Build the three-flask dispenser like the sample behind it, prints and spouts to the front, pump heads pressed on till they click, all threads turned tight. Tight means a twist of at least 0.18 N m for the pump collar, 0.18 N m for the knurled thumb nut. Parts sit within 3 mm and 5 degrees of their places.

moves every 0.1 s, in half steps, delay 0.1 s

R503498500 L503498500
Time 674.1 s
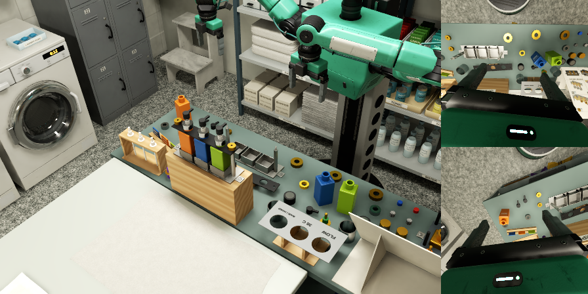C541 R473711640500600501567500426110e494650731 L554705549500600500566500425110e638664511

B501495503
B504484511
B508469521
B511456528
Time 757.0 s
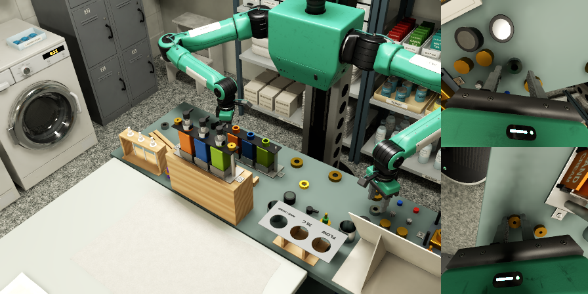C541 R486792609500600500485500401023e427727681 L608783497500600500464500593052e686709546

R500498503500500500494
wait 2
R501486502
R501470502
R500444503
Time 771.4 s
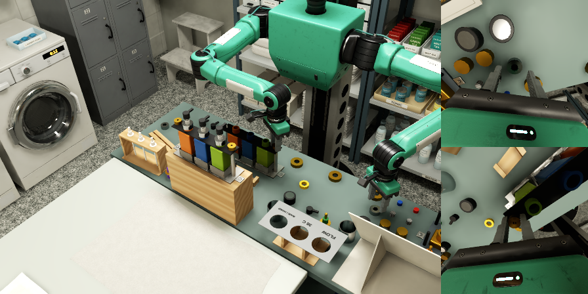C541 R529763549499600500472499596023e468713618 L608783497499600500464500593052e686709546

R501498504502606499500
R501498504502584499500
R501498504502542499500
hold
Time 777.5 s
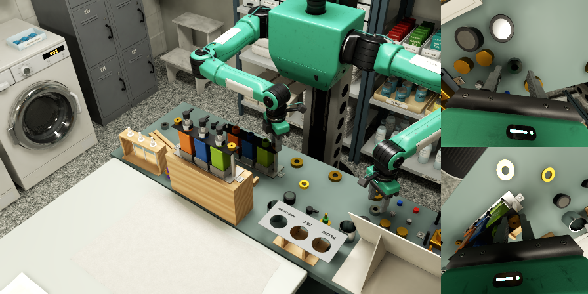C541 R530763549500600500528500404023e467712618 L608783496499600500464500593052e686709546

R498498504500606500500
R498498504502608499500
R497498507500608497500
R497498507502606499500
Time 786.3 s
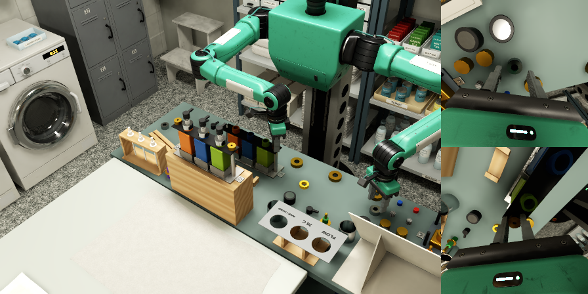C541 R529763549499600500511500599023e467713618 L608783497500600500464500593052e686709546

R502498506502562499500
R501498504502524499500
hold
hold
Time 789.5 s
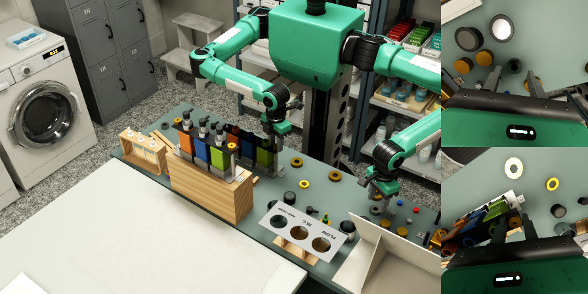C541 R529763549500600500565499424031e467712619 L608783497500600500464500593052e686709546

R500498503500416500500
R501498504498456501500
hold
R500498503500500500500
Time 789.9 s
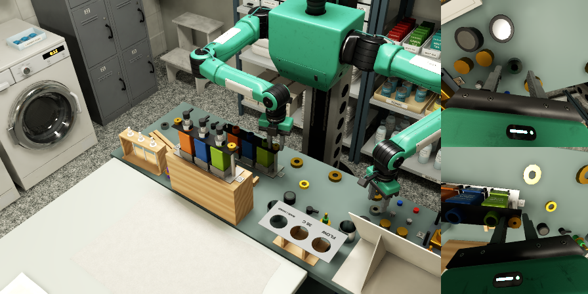C541 R529763549500600500593500463031e467712619 L608783497500600500464500593052e686709546

R500498503500502500487
hold
R500498503500500500500
hold
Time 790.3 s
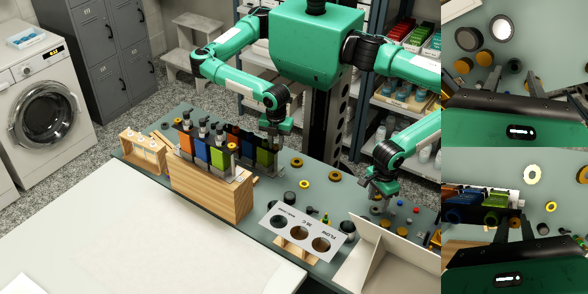C541 R529763549500600500593500462023e467712619 L608783497500600500464500593052e686709546

R500498503500524500500
R500498503500564500494
R500498503500594500500
R500498503502606499500
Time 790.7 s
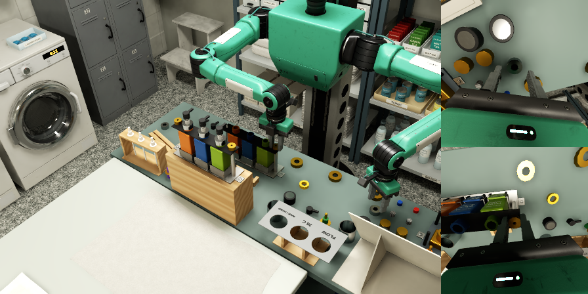C541 R529763549500600500577500437023e467712618 L608783497500600500464500593052e686709546

R498498504502606499500
R498498504500606500500
R498498504500608500500e500508497
R498498504500606500500
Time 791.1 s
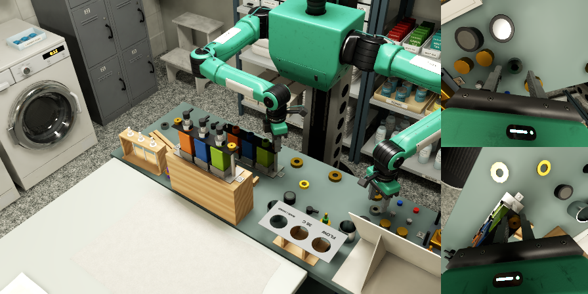C541 R530763549500600499500499400023e467712618 L608783496499600500464500593052e686709546

R498498504502606499500
R496498505500606497500
R497498507500608500500
R497498507500606500500
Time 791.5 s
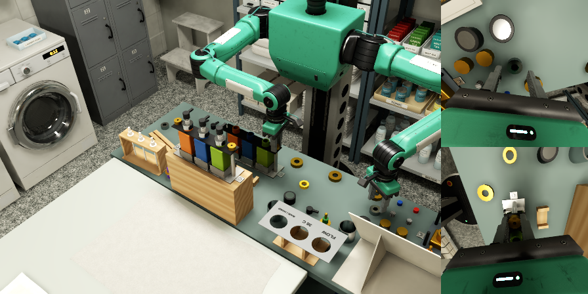C541 R530763548500600499437499422023e467713618 L608783496499600500464500593052e686709546

R497498507502606499500
R497498507502606499500
R499498508502606499500
R499498508502606499500
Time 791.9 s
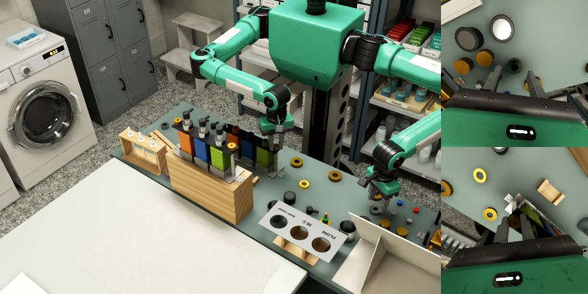C541 R529763548499600499401499490023e467713618 L608783496500600500464500593052e686709546

R500498507502594499500
R500498507502574499500
R500498507503560498500
R500498507503554498500
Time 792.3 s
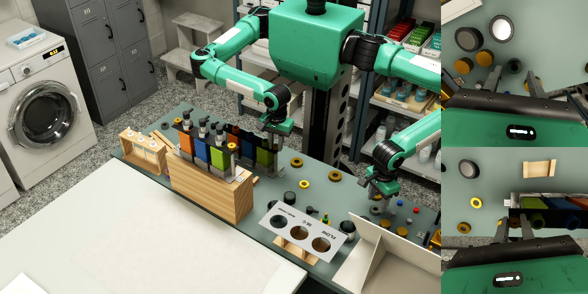C541 R529763548498600499413499550023e467712618 L608783497500600500464500593052e686709546

R500498507502554499500
R500498503500500500500
hold
hold
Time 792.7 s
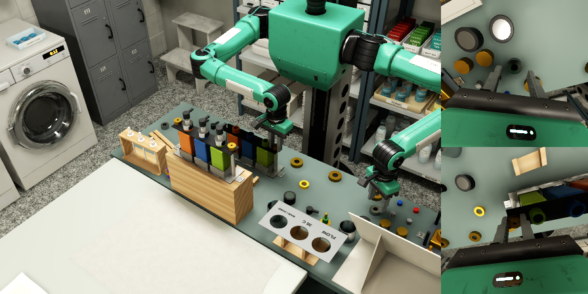C541 R529763548499600500422499563023e468713618 L608783497500600500464500593052e686709546

hold
hold
R501498504500500500500
R501498504500508500500
R501498504500516500500
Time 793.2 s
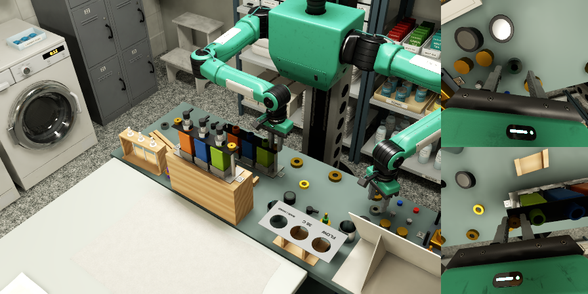C541 R529763548499600500422499563023e468713618 L608783497500600500464500593052e686709546

R500498503500522500500
R500498503500522500500
R500498503500516500500
hold
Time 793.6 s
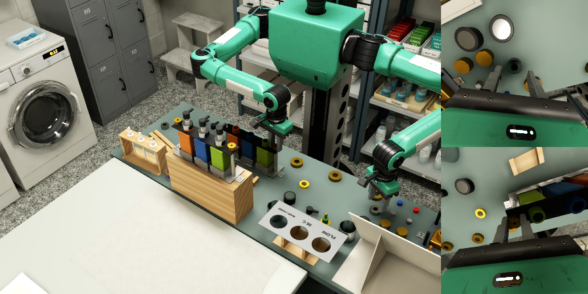C541 R529763548499600500431499573023e468713618 L608783497500600500464500593052e686709546

hold
R500498503500502500510
R500498503500502500509
hold
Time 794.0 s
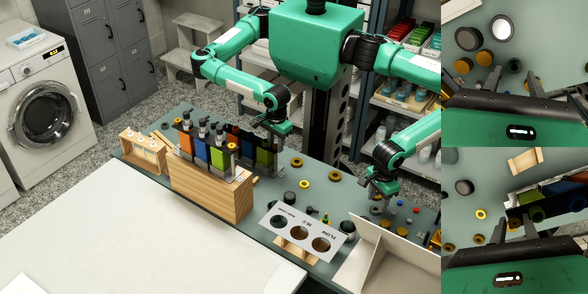C541 R529763548499600500432499573033e468713618 L608783497500600500464500593052e686709546

hold
R501496504
R501484504
R496470505500498500500
R483452517500490500500
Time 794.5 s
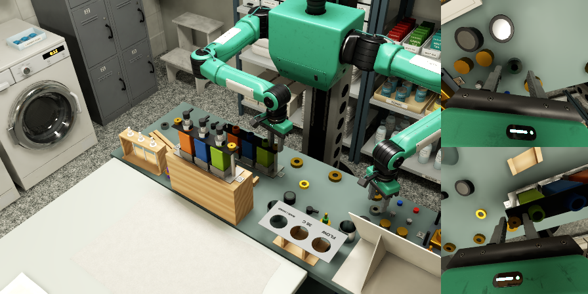C541 R529761549499600500432499574032e468711618 L608783497500600500464500593052e686709546

R465442534499476498510
R444456556497452500500
R429480569498432501500
R427496570500422500500
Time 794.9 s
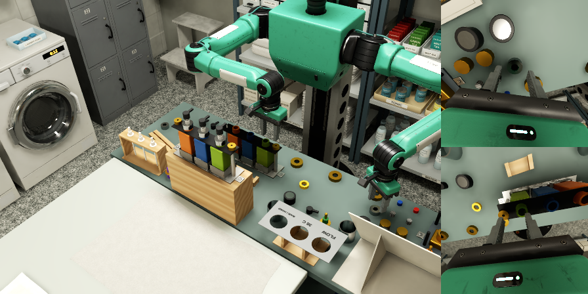C541 R522753555499600500420500560042e460707624 L608783497499600500464500593052e686709546

R432504564500420500500
R439508559500420500500
R442506557501418502500
R442504557501418502500
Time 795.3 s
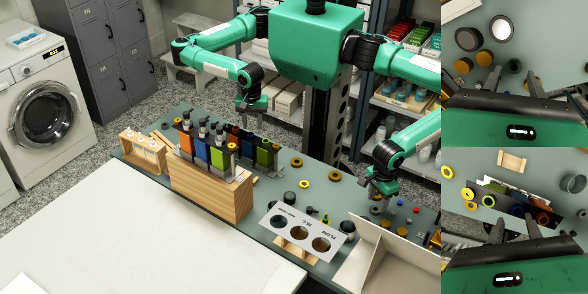C541 R506753570500600499400500499042e444710641 L608783497499600500464500593052e686709546

R442504557500420500500
R442506557500422500500
R439506559500420500500
R436508562501420502500
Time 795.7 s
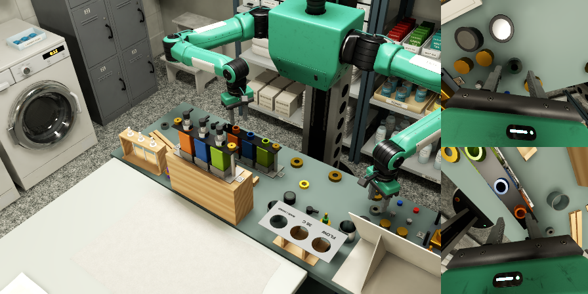C541 R495755580500600499414500449042e437712652 L608783497499600500464500593052e686709546

R429512566501420502500
R427526570500428500500
R429548569500438500500
R455578544501464502500
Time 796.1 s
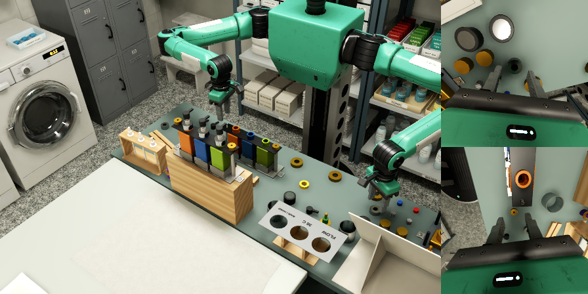C541 R481758593500600499455500411042e429715670 L608783497499600500464500593052e686709546

R484596516501488502500
R501592502
R502572499500500500500
R501548502
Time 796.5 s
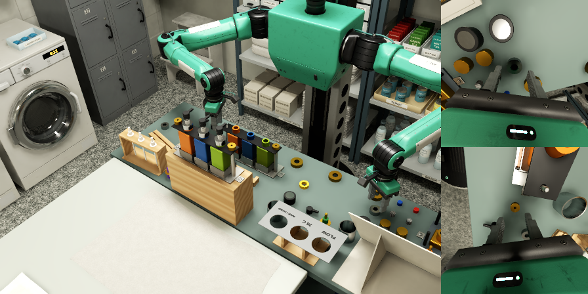C541 R475776599500600500470500405042e427724678 L608783497500600500464500593052e686709546

R499528506
R500512503
hold
hold
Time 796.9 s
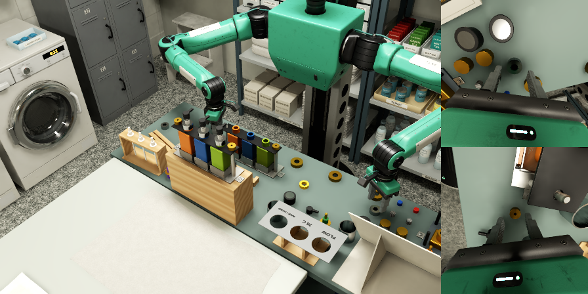C541 R475784599500600500470500405042e428728679 L608783497500600500464500593052e686709546

hold
hold
hold
R500512503e500498497
R500524503
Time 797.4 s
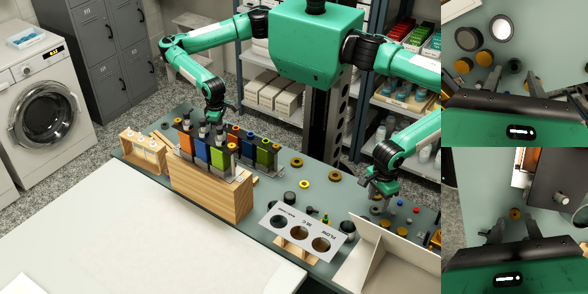C541 R475785599500600500470500405042e428728679 L608783497500600500464500593052e686709546

R501532502
R501530502
R500522503
R500514503
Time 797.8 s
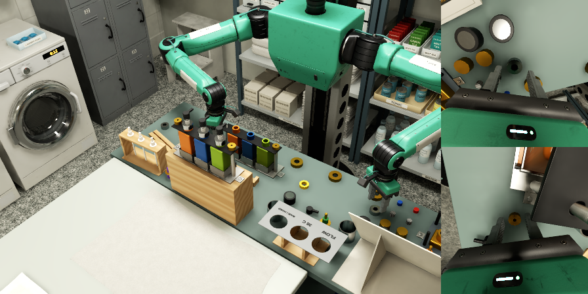C541 R475791598500600500470500405042e428730679 L608783497500600500464500593052e686709546

hold
hold
R500498503498500501476
hold
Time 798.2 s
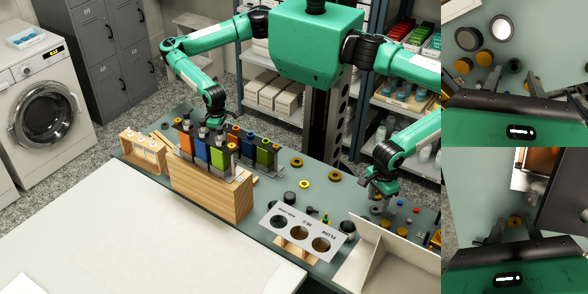C541 R475792598500600500470500405038e428731679 L608783497500600500464500593052e686709546

hold
hold
hold
R500498503500500500492
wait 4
R500500500
hold
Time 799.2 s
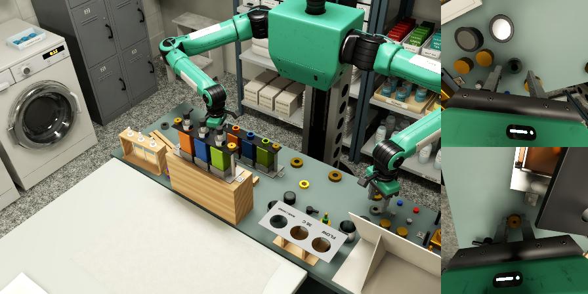C541 R475792598500600500470500405024e428731679 L608783497500600500464500593052e686709546

hold
hold
R500486503
R500466503
R500436503
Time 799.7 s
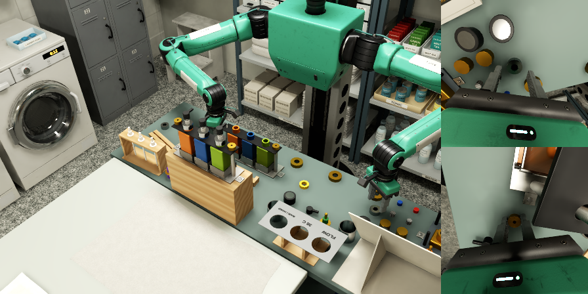C541 R475790598500600500470500405024e428730679 L608783497500600500464500593052e686709546

R500408503
R500384503
R500372503
R503372500502494499500
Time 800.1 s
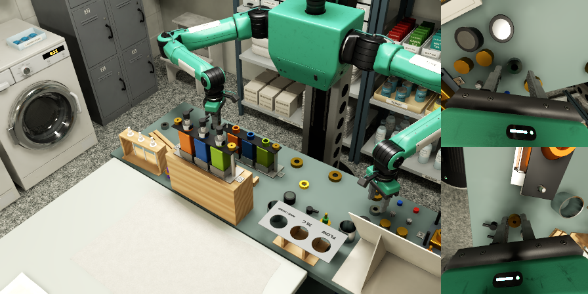C541 R475766598500600500470499405024e427719678 L608783497500600500464500593052e686709546

R505378494502482499500
R511416488500458500500e506460474
R515456480498432501500e508476470
R517484479500420500500
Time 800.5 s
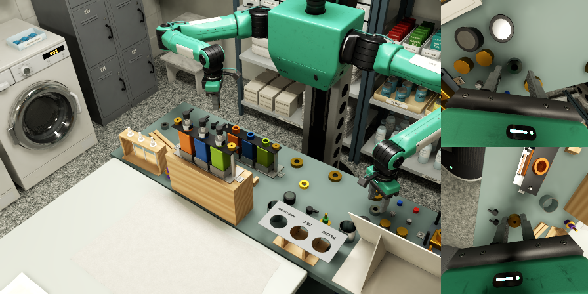C541 R477749596500600500491500400024e428711674 L608783497499600500464500593052e686709546

R515492480500418500500
R513496484500418500500
R513498484498418501500
R513500484498418501500
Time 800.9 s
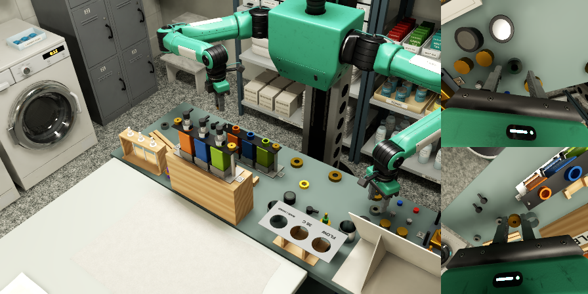C541 R480747591500600500550500413024e430711668 L608783497500600500464500593052e686709546

R513502484498418501500
R515504483500422500500
R513508481500426500500
R513512484498438501500e508506480
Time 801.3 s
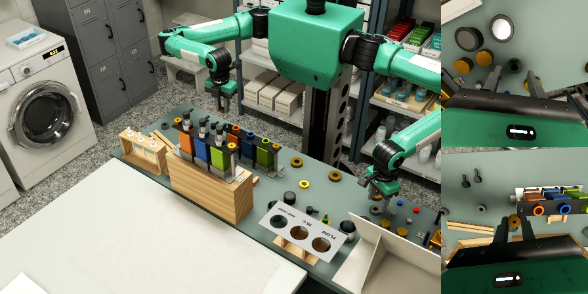C541 R483748587500600501589500455024e432712663 L608783497500600500464500593052e686709546

R511514488498452501500e507504483
R509516492500470500500e505504487
R504516495500482500500e503510493
R502510499
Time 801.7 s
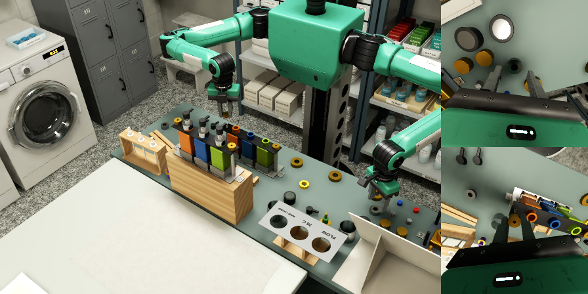C541 R485752584500600501599500485024e433713659 L608783497500600500464500593052e686709546

hold
hold
hold
R500500503
R500504503
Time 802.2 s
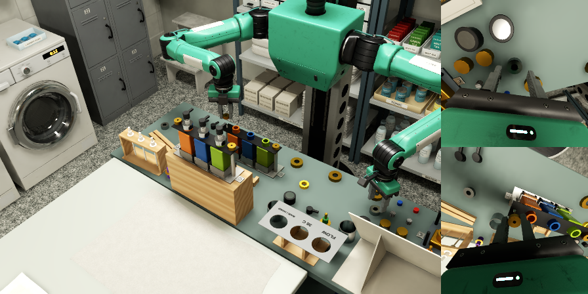C541 R485753583500600500599500487024e433714659 L608783497500600500464500593052e686710546

R501508504
R501510504
R501510504
R500510503
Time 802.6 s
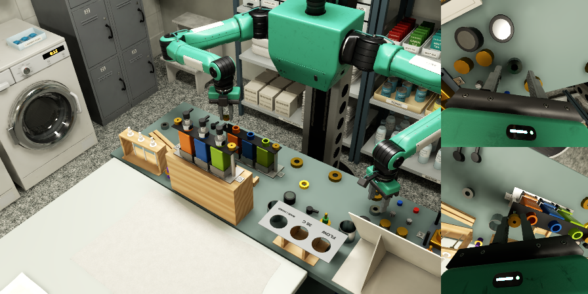C541 R485755584500600500599500487024e433715659 L608783497500600500464500593052e686710546

R500510503
R500510503
R500510503
R500510503
